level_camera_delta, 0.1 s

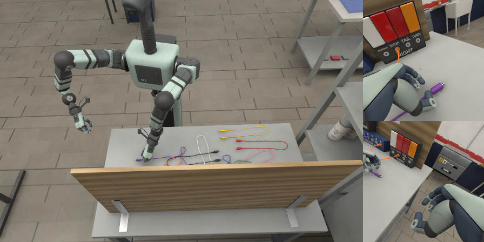R -544 1093 750, 42 91 1, 3 0 -100, 10, tips 14 24 91, 15 55 92, 5 37 63, -9 34 56. L -266 1222 627, -52 85 -1, -2 0 100, 9, tips 15 -24 91, 14 -55 92, 5 -36 63, -8 -34 55. Base. Camera 1247, -2 81 59, 100 3 0

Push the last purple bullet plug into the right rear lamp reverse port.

R500500500500500500501t500499500i500500500m500500501r500500500 L498502500500499500499t500501500i500502500m500500500r500500500 B500500500
